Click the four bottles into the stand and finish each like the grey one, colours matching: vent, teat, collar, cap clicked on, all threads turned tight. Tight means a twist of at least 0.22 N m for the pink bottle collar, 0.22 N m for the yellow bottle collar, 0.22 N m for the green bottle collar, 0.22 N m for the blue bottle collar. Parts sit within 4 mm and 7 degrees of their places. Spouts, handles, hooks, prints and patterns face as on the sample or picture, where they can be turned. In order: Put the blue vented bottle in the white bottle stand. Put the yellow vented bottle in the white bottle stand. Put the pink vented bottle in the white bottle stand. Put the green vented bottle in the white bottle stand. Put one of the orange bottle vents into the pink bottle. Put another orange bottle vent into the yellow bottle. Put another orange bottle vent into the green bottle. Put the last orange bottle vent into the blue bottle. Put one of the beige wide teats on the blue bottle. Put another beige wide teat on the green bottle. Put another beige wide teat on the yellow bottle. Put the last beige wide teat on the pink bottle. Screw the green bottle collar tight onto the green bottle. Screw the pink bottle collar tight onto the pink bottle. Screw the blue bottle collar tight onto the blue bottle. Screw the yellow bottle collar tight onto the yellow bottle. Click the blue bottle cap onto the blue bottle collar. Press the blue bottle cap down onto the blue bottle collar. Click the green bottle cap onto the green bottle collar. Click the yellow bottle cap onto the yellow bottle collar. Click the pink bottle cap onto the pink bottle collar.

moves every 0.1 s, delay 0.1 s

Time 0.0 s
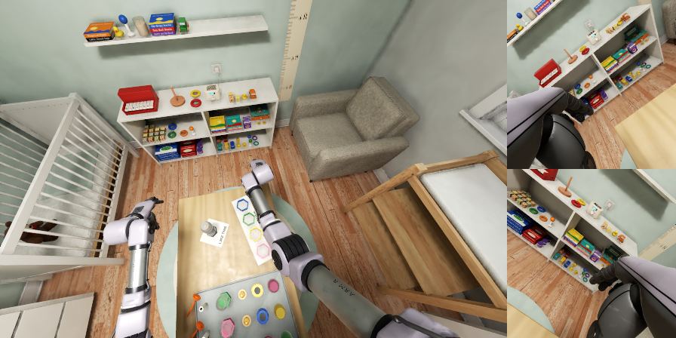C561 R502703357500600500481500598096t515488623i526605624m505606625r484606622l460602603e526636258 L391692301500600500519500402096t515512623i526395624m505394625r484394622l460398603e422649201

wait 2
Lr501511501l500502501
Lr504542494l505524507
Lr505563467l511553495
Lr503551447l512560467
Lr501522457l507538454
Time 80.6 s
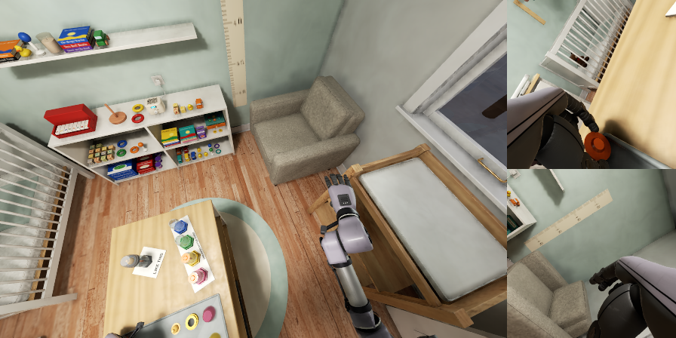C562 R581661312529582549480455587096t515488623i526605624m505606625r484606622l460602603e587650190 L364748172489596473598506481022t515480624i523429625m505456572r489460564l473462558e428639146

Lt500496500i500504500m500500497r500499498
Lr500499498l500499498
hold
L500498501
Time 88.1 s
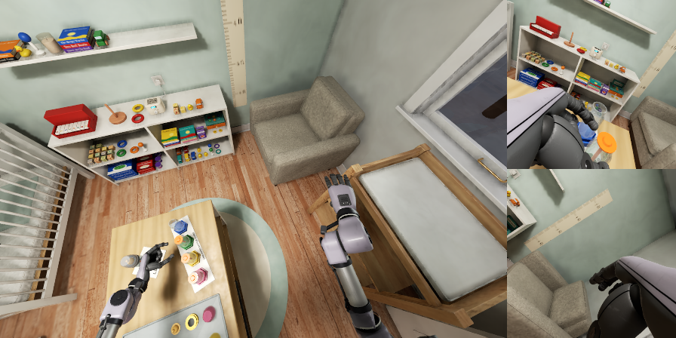C562 R581661312529582549480455587096t515488623i526605624m505606625r484606622l460602603e587650190 L406714258564554554569490428027t515482624i523424626m505456574r489460566l473463559e411635153

B500499508
B502496522
B504494538
B506492552
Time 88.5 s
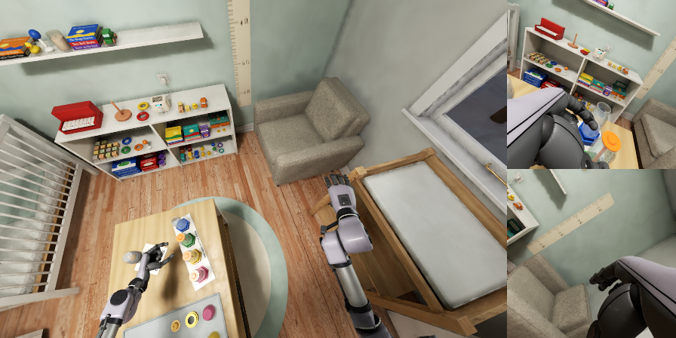C561 R579662312528582550479455587096t515488623i526605624m505606625r484606622l460602603e587650190 L405714257564554555570490429027t515482624i523424626m505456574r489460566l473463559e411635152

B507490563
B508489569
B509489573
B509490569
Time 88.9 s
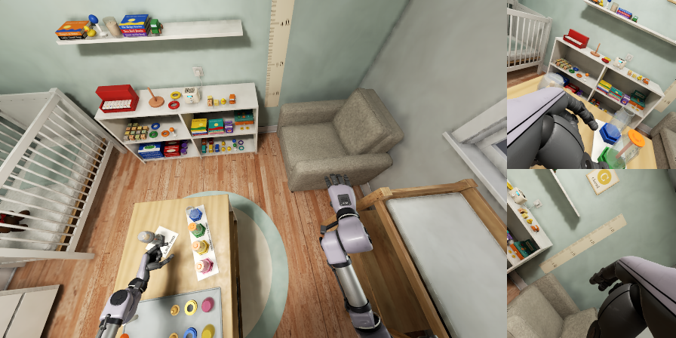C562 R579661314528582550479455587096t515488623i526605624m505606625r484606622l460602603e586650189 L406714258564554555570489429027t515482624i523424626m505456574r489460566l473463559e410635156

B508490566
B506491557
B505493545
B503496530
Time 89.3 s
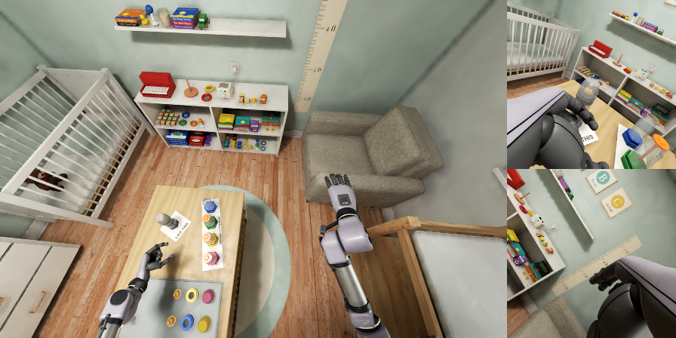C561 R575657318529582549479455587096t515488623i526605624m505606625r484606622l460602603e582645196 L401709263564554554569490429027t515482624i523424626m505456574r489460566l473463559e406630159

B502498514
hold
hold
hold
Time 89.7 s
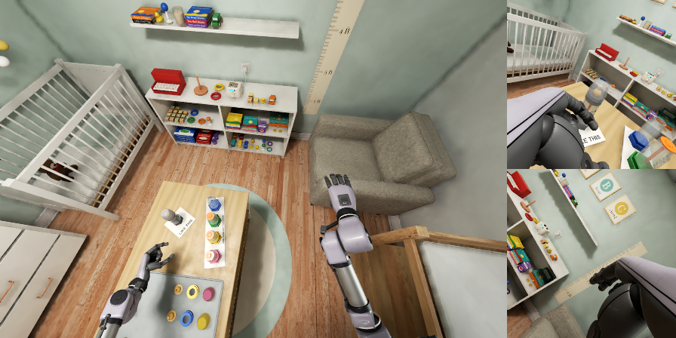C561 R585659311530582548482455587096t515488623i526605624m505606625r484606622l460602603e588647189 L409711262566554552567490426027t515482624i523424626m505456574r489460566l473463559e411632157

hold
hold
L486500496498500501500
L471500491496500503500
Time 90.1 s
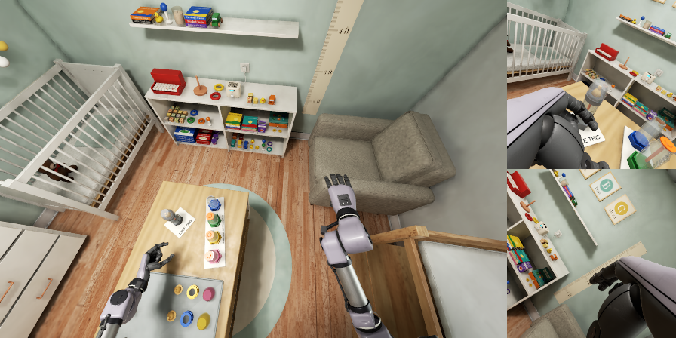C561 R585659311530582549482455587096t515488623i526605624m505606625r484606622l460602603e588647189 L407711261565555552567489427027t515482624i523424626m505456574r489460566l473463559e410631158

L456499487493500506500
L450499485491500508500
L447499482489500509500
L447499479488500510500
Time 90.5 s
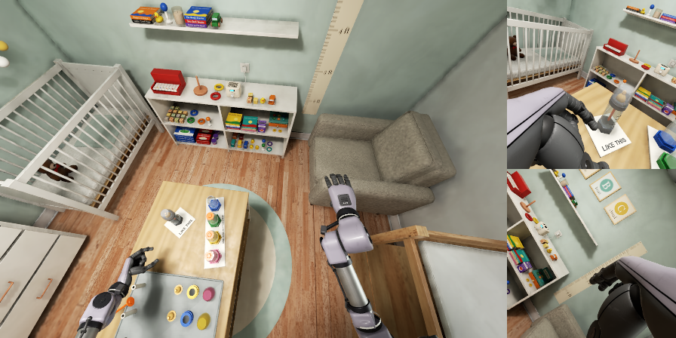C561 R584659311530582549482455587096t515488623i526605624m505606625r484606622l460602603e588647189 L386711255559568544568487428027t515482624i523424626m505456574r489460566l473463559e399623159

L452501475488500510500
L453503471488500510500
L456505467488499509500
L460507463488499509500
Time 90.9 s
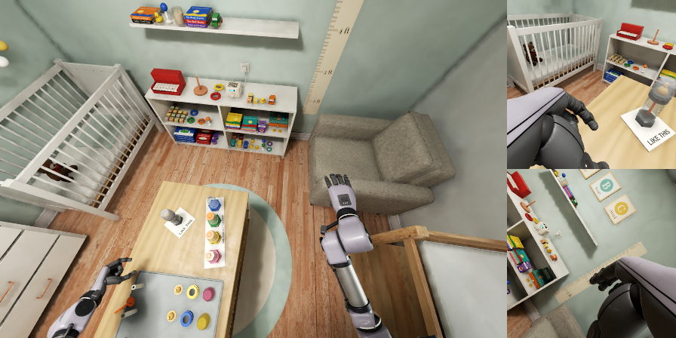C561 R584659311530582549482455587096t515488623i526605624m505606625r484606622l460602603e588647189 L368712244550580532570485430027t515482624i523424626m505456574r489460566l473463559e393617159

L466511460488500509500
L471516457488500509500
L478521456488500508500
L486527456488500508500
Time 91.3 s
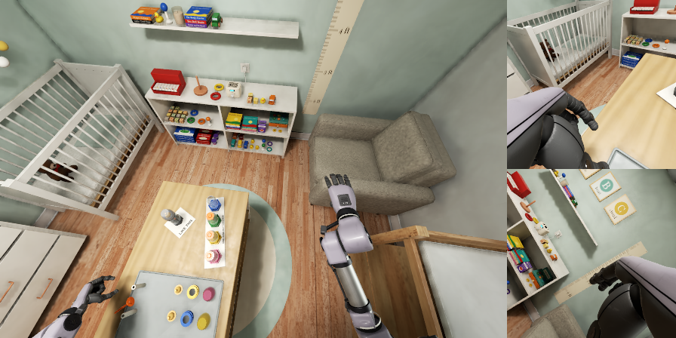C561 R584659311530582548482455587096t515488623i526605624m505606625r484606622l460602603e588647189 L353719224537591515572481434027t515482624i523424626m505456574r489460566l473463559e392614157

L494534460488500509500
L500540466487500509500
L505539479489500507500
L507532490492499505500
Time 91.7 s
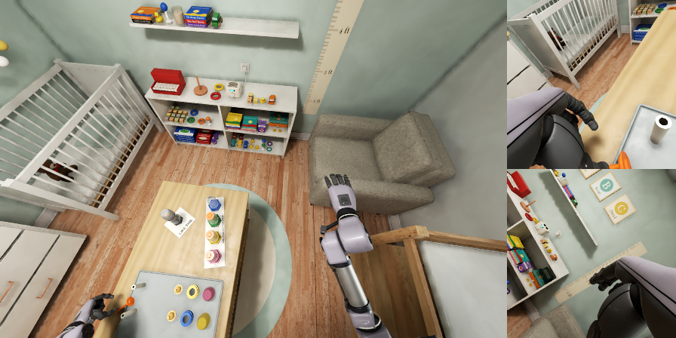C561 R584659311530582548482455587096t515488623i526605624m505606625r484606622l460602603e588647189 L351735209527596499575479437027t515482624i523424626m505456574r489460566l473463559e402625158

L505519496496500503500
L502507499498500502500
hold
hold
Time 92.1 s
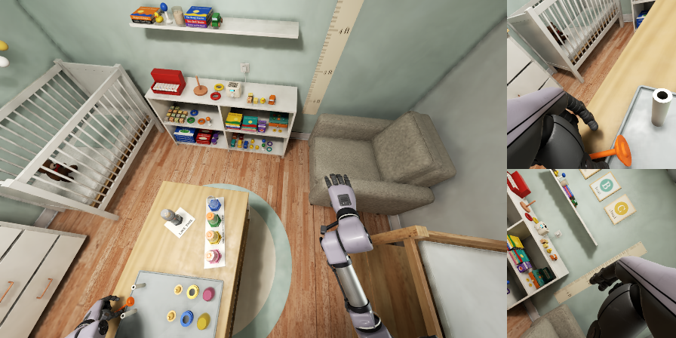C561 R584659311530582549482455587096t515488623i526605624m505606625r484606622l460602603e588647189 L352739208524597495576478438027t515482624i523424626m505456574r489460566l473463559e406630160

L503509500500501500500
L505518500500501501500
L507520500
L505517499
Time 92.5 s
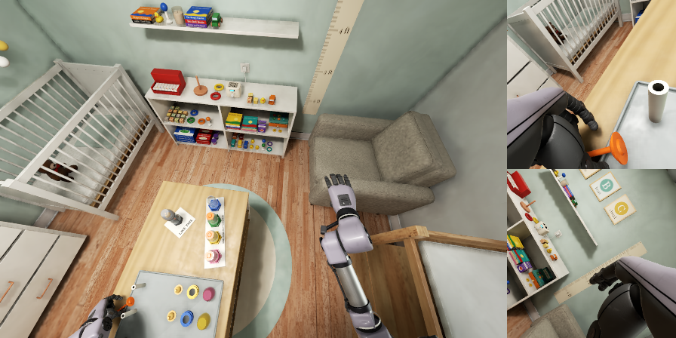C561 R584659311530582549482455587096t515488623i526605624m505606625r484606622l460602603e588647189 L355745208523597495575479438027t515482624i523424626m505456574r489460566l473463559e409634164

L501509499
hold
L500500499
hold
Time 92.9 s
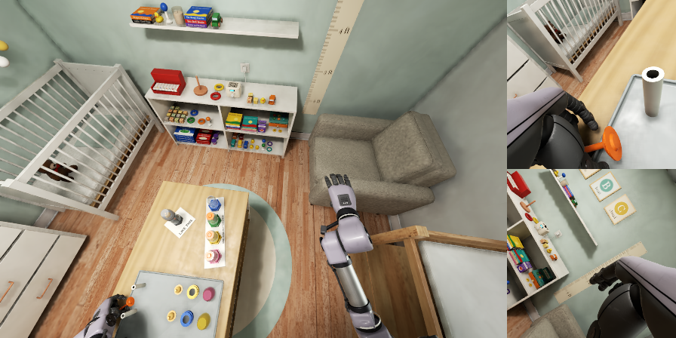C561 R584659311530582549482455587096t515488623i526605624m505606625r484606622l460602603e588647189 L355748207523597495575479438027t515482624i523424626m505456574r489460566l473463559e409636167

hold
L500500500500501500500t501498500i500503500
L500500499t500495500i499506500
hold
Lt500496500i499506500
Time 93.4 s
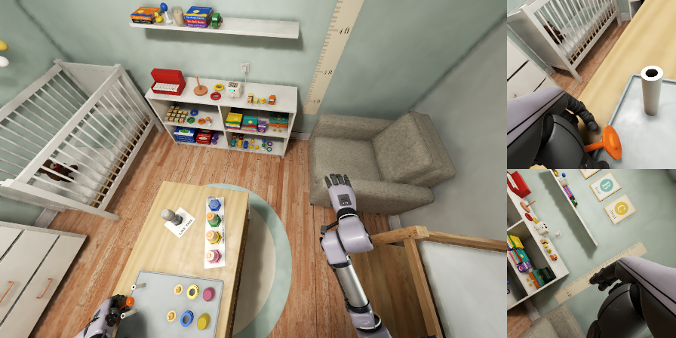C561 R584659311530582549482455587096t515488623i526605624m505606625r484606622l460602603e588647189 L355748207523597495575479437022t515480624i523428626m505456574r489460566l473463559e409636167

Lt500496500i499506500
Lt500496500i499506500
Lt500496500i499507500
Lt500496500i499507500
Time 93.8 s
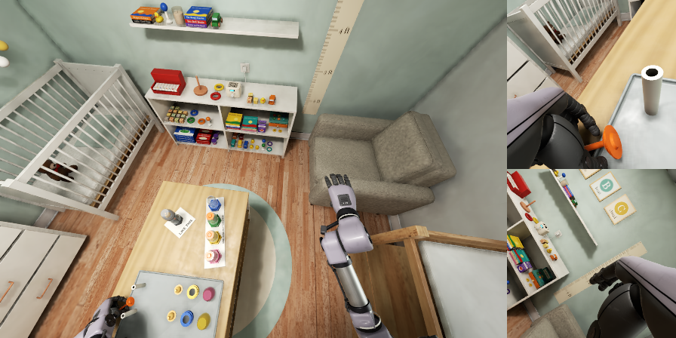C561 R584659311530582549482455587096t515488623i526605624m505606625r484606622l460602603e588647189 L355748207523597495575479437015t515475624i522435626m505456574r489460566l473463559e409636167

Lt500495500i499507500
Lt500495500i499507499
Lt500495500i499507499
Lt500495500i499507499
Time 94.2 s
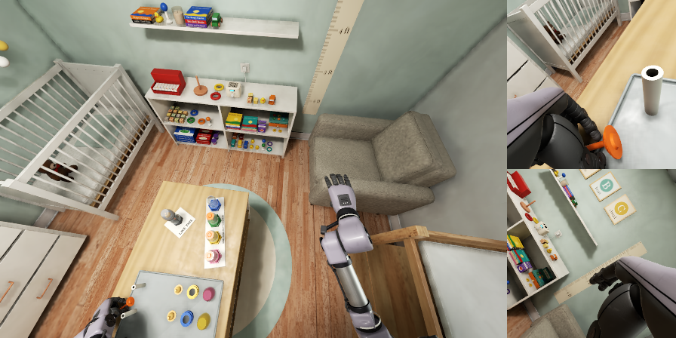C561 R584659311530582549482455587096t515488623i526605624m505606625r484606622l460602603e588647189 L355748207523597495575479437004t515469624i521443626m505456574r489460566l473463559e409636167

Lt500495500i500501500
Lt500495500
Lt500495500i500500499
Lt500497499i499507498
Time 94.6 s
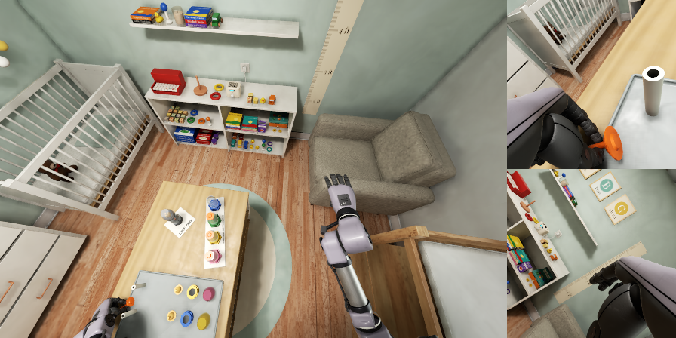C561 R584659311530582549482455587096t515488623i526605624m505606625r484606622l460602603e588647189 L355748207523597495575479437000t515464625i521444626m505456574r489460566l473463559e409636167

L501500500t501495498i499512496m500500497r500500497l500499498
Ll500500497
Lt501494498m500500497r500500497
Lt501493498i499509497m500500497r500500497l500500498
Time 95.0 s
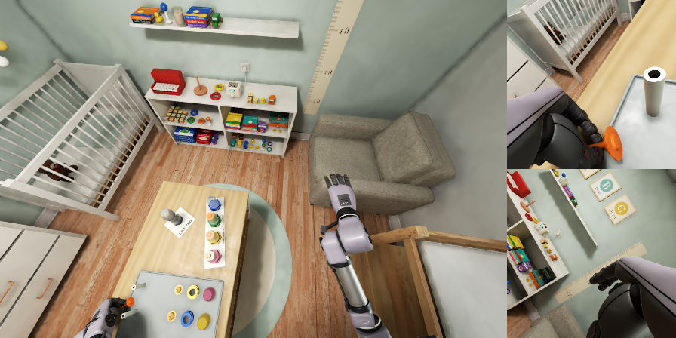C561 R584659311530582549482455587096t515488623i526605624m505606625r484606622l460602603e588647189 L355747207523597495575479437000t515464624i521446626m505456571r489460564l473462557e409636166

Lt501495499i499507498m500500497r500500497l500500498
L500498499t501496499i499506498m500500497r500499498l500499498
L500488499
L500475500500499501500
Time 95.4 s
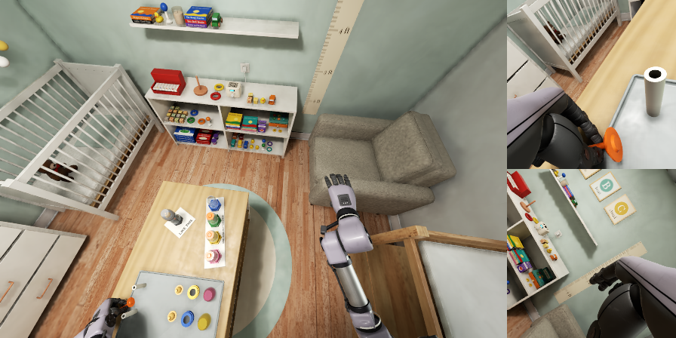C561 R584659311530582549482455587096t515488623i526605624m505606625r484606622l460602603e588647189 L355747207523597495575479437000t514465625i521447626m505456568r489460560l473462554e409634164

L503462501501497502500t502494498i500505498
L508455503502496503500
L518456506503496503500
L528463511503496503500i499506498
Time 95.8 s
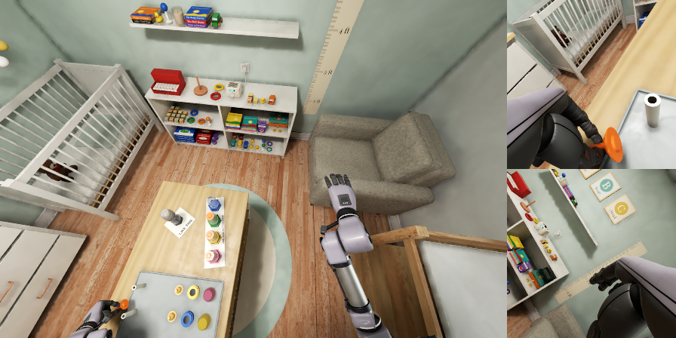C561 R584659311530582548482455587096t515488623i526605624m505606625r484606622l460602603e588647189 L357731207519598496578482440000t515465624i521447626m505456567r489459560l473462554e405622148

L539477516503495503500t501493498i499507497r500499499
L543493518503495503500i499508497m500500499l500499499
L544509518503495503500t501492498m500500498r500499498
L542520518503495504500t502493498i499507498l500499499
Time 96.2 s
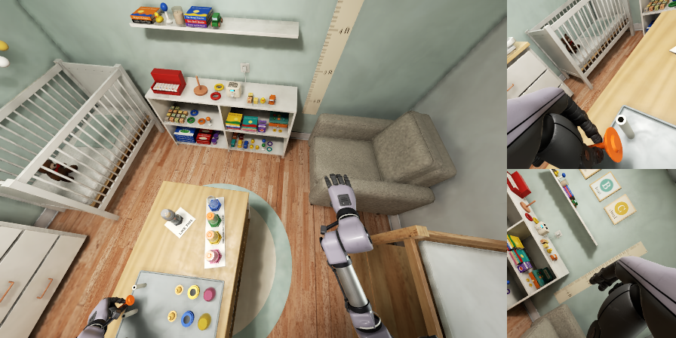C561 R584659311530582548482455587096t515488623i526605624m505606625r484606622l460602603e588647189 L373723214514599501583489445000t514464624i521447626m505456567r488458559l473461554e414623142

L538530516502495504500t502494499i499506498
L531535512502496503500t502495499i499505498m500500501r500500501
L520533508502497503500m500500502l500501501
L511527504501498502500r500501502
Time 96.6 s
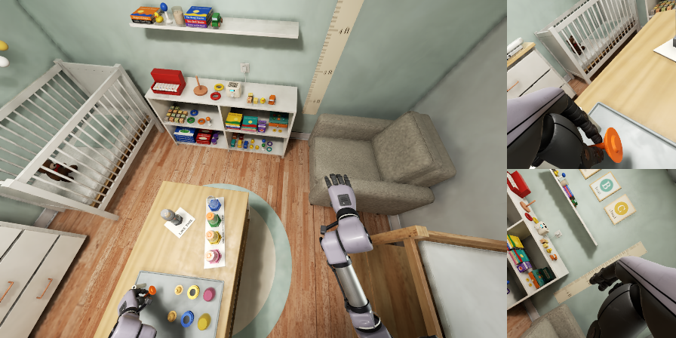C561 R584659311530582549482455587096t515488623i526605624m505606625r484606622l460602603e588647189 L386734220509599505586494450000t514465625i521447626m505456565r488458558l472460553e430636146

L504515501
L501505500
hold
hold
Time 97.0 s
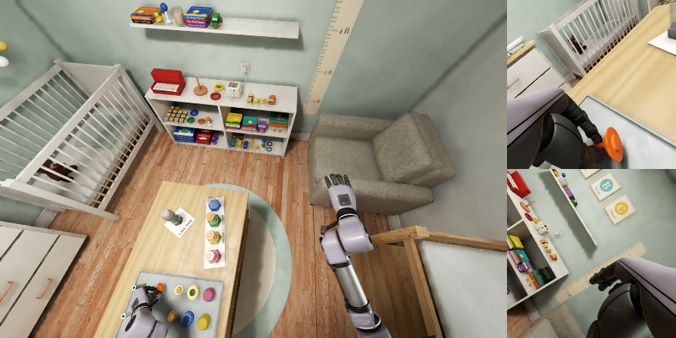C561 R584659311530582549482455587096t515488623i526605624m505606625r484606622l460602603e588647189 L389742221507600506587496452000t514465625i521447626m505456567r488459560l473461554e435640151

hold
L500500500
L500502501500498500500
L499505501501496500500
L498507501501496500500
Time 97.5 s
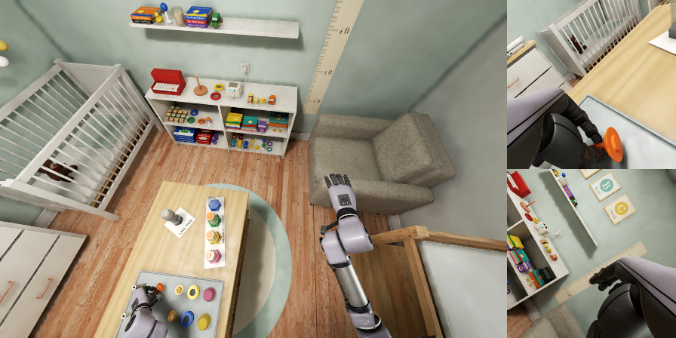C561 R584659311530582548482455587096t515488623i526605624m505606625r484606622l460602603e588647189 L389742221507600506588496453000t514465625i521447626m505456567r488459560l473461554e435641152

L499509500
L500509500
L501508500
L500505500
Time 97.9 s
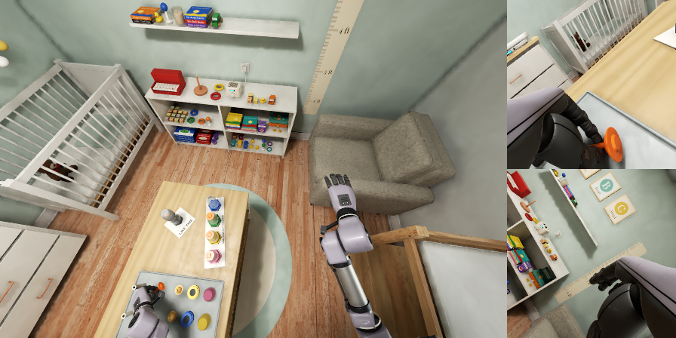C561 R584659311530582549482455587096t515488623i526605624m505606625r484606622l460602603e588647189 L389746221507600507589497455000t514465625i521447626m505456567r488459560l473461554e436643155

L500503500
hold
L500500500
hold
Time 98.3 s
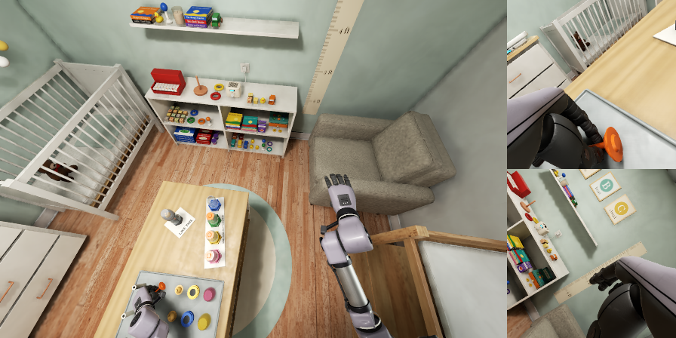C561 R584659311530582549482455587096t515488623i526605624m505606625r484606622l460602603e588647189 L389747221507600507589497455000t515465625i521447626m505456567r488459560l473461554e436643155

Lt501497499i500502499
Lt500501500i500501500
Li500499500
Lt500501500
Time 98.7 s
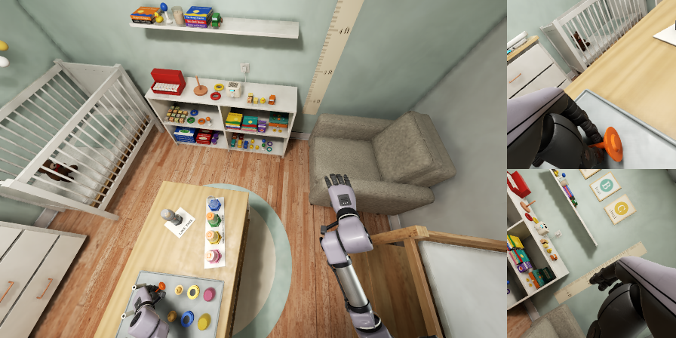C561 R584659311530582549482455587096t515488623i526605624m505606625r484606622l460602603e588647189 L389747221507600507589497455000t514466625i521446626m505456567r488459560l473461554e436643155

Lt500501500i500499500
Lt500501500i500498500
Lt500505500i500495500
Lt501507500i501490500m500500503r500501503l500501503
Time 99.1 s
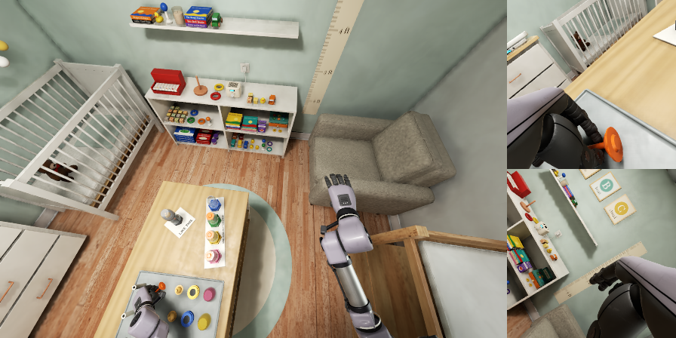C561 R584659311530582549482455587096t515488623i526605624m505606625r484606622l460602603e588647189 L389747221507600507589497455002t514468625i521444626m505456567r488459560l473461554e436643155

Lt501510500i501488500m500500505r500501504l500501504
Lt500510500i501488500m500500505r500501504l500501504
Lt500511500i501489500m500500504r500500503l500500503
Lt500511500i501489500
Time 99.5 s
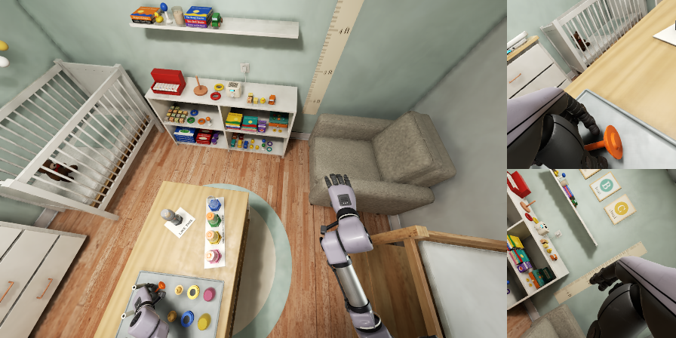C561 R584659311530582549482455587096t515488623i526605624m505606625r484606622l460602603e588647189 L389747221507600507589497455021t515480625i523429626m505456573r489460565l473463558e436643155

hold
Lt500503500
hold
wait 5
L500495500499500500500
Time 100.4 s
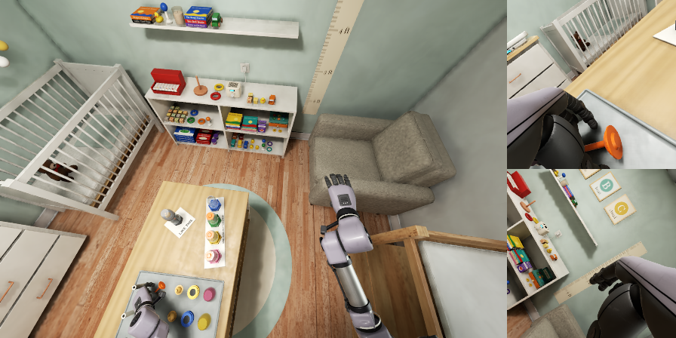C561 R584659311530582549482455587096t515488623i526605624m505606625r484606622l460602603e588647189 L389747221507600507589497455032t515486625i523422626m505456574r489460566l473462559e436643155

L500486501498502501500
L503482502496505504500
L507484505492508508500
L511488509491510510500
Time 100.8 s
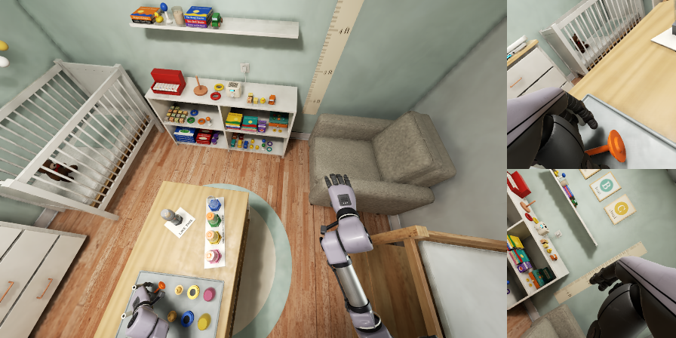C561 R584659311530582548482455587096t515488623i526605624m505606625r484606622l460602603e588647189 L389741222503600502587498451032t515486625i523422626m505456574r489460566l473462559e437641152

L513491512491511511500
L512494510492510510500
L511497509493508508500
L507499506496505505500
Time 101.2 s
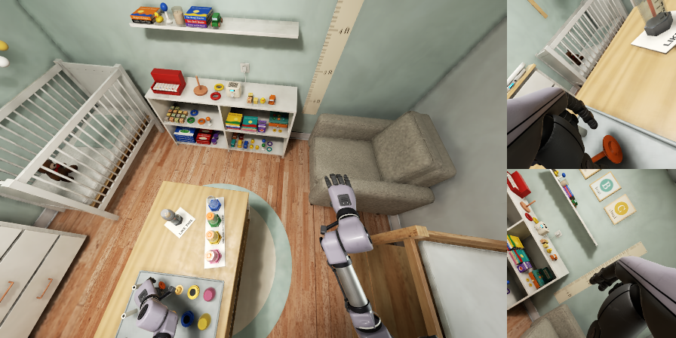C561 R584659311530582549482455587096t515488623i526605624m505606625r484606622l460602603e588647189 L394738225488599490579504439032t515486625i523422626m505456574r489460566l473462559e443644154

L503500503498502502500
hold
hold
L498509499501500500500
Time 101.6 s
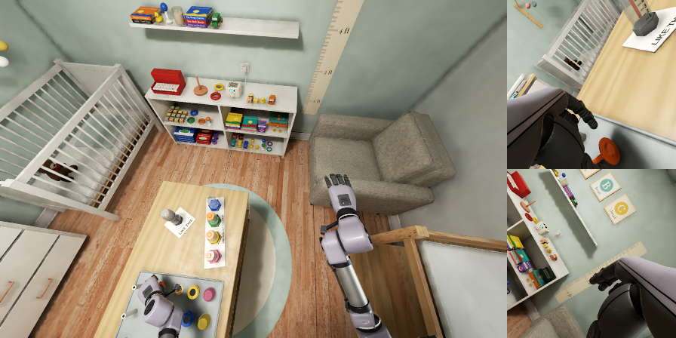C561 R584659311530582549482455587096t515488623i526605624m505606625r484606622l460602603e588647189 L395737226484598487577504436032t515486625i523422626m505456574r489460566l473462559e445644155

L496518498501499500500
L496520498501499500500
L497516499
L498510498
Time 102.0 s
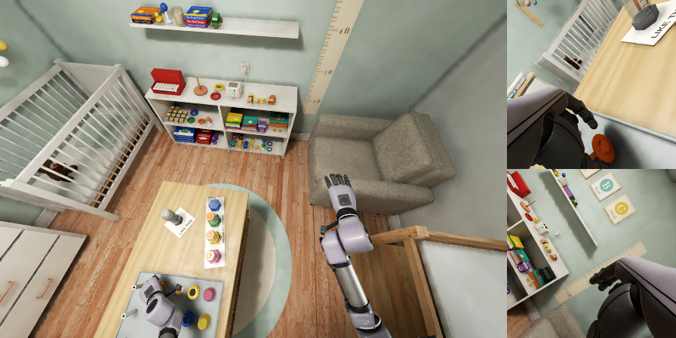C561 R584659311530582549482455587096t515488623i526605624m505606625r484606622l460602603e588647189 L394744226484598488577505437032t515486625i523422626m505456574r489460566l473462559e443646159

hold
L500500500
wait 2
Lt500497500i500502500
Lt500493500i499505500
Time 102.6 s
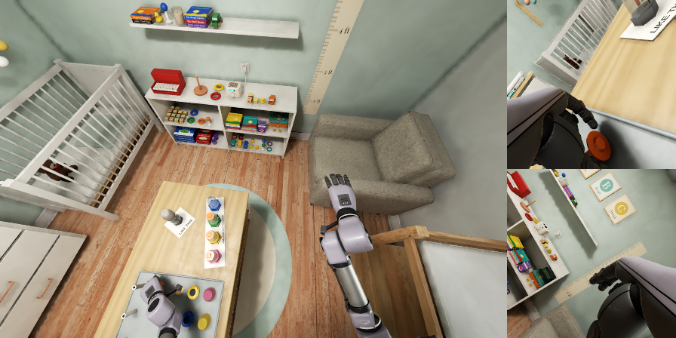C561 R584659311530582548482455587096t515488623i526605624m505606625r484606622l460602603e588647189 L393746226484598489577505437032t515486625i523422626m505456574r489460566l473462559e443646159

Li499506500
L500500501t500495500i499506500
Lt500495500i499506500
Lt500500499i500503500
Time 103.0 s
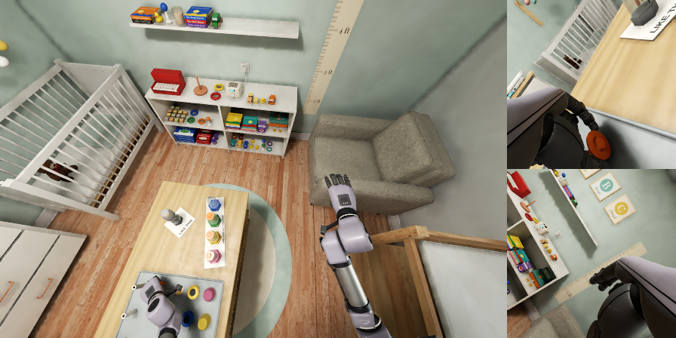C561 R584659311530582548482455587096t515488623i526605624m505606625r484606622l460602603e588647189 L393746226484598489577505437022t515480625i523428626m505456574r489460566l473462559e443646160

Lt501496499i500504499m500500499r500500499l500500499
Lm500500498r500500498l500500498
Lt501494500i500505499m500500497r500500497
Lm500500497l500500498
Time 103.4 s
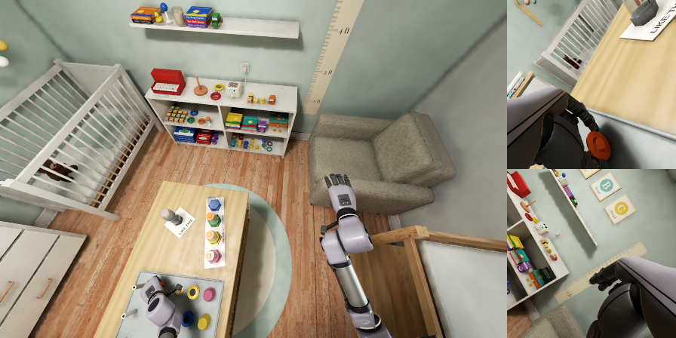C561 R584659311530582549482455587096t515488623i526605624m505606625r484606622l460602603e588647189 L393746226484598489577505437021t515480624i523430626m505456572r489460564l473462558e443646160

Lr500499498
Lt500496499
hold
hold
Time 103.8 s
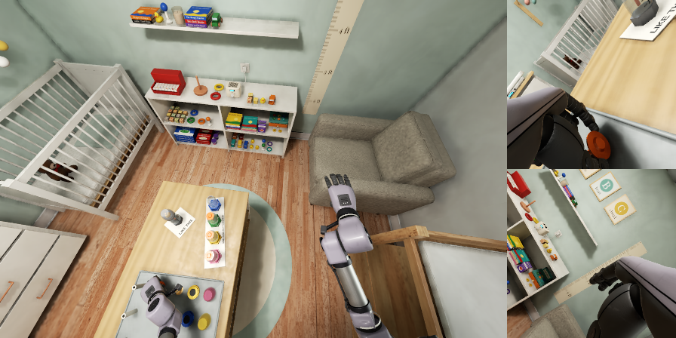C561 R584659311530582549482455587096t515488623i526605624m505606625r484606622l460602603e588647189 L393746226484598489577505437021t515479625i523430626m505456570r489459562l473462557e443646160

L502488503501500498500
L505475509503501496500
L510469520507502493500
L515469530510503490500
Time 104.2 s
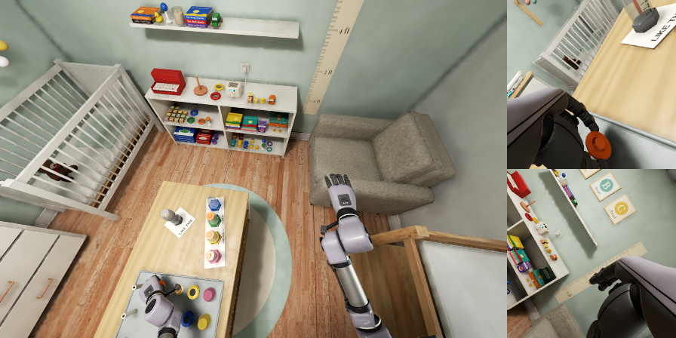C561 R584659311530582548482455587096t515488623i526605624m505606625r484606622l460602603e588647189 L395739228488599492577504436021t514479624i523430626m505456570r489459562l473462556e443644155

L518469538512504487500
L519472539511504487500
L519475540511503487500
L520477540511503487500
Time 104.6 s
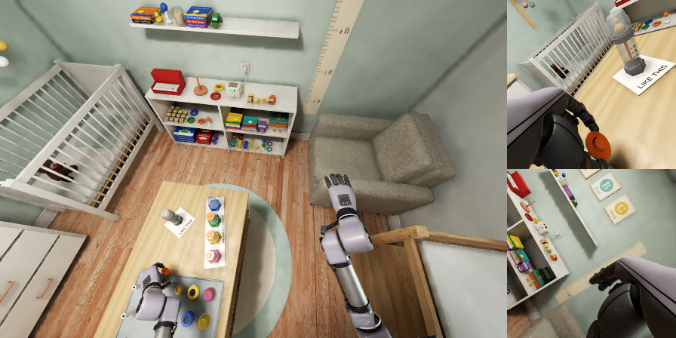C561 R584659311530582549482455587096t515488623i526605624m505606625r484606622l460602603e588647189 L403727245506599508574501433021t514479624i523430626m505456570r489459562l473462556e443645156

L520478541511503486500
L521479542511504486500
L521479542511504486500
L520480541510503486500
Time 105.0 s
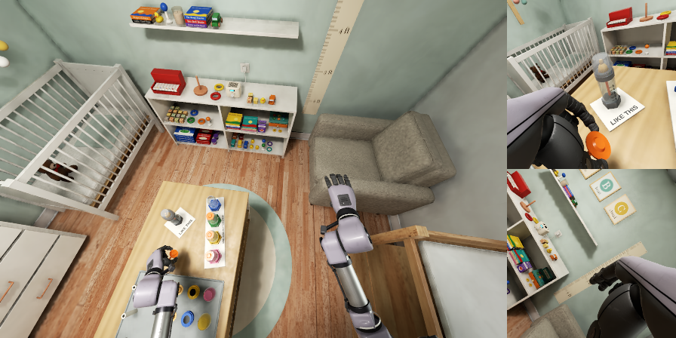C561 R584659311530582549482455587096t515488623i526605624m505606625r484606622l460602603e588647189 L413717263526594523570498429021t514479624i523430626m505456570r489459562l473462556e443647162

L520481543510503486500
L521481544510504485500
L521482543509504485500
L520483543509503485500
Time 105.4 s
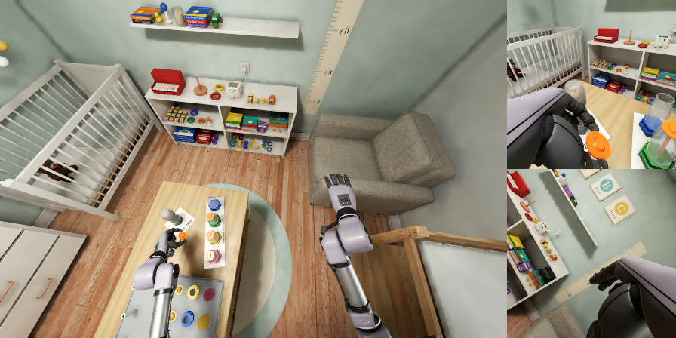C561 R584659311530582549482455587096t515488623i526605624m505606625r484606622l460602603e588647189 L422710279544584533566494425021t514479624i523430626m505456570r489459562l473462556e443650170

L521484543509503485500
L521485543509504485500
L521485544509504485500
L521486544508503485500
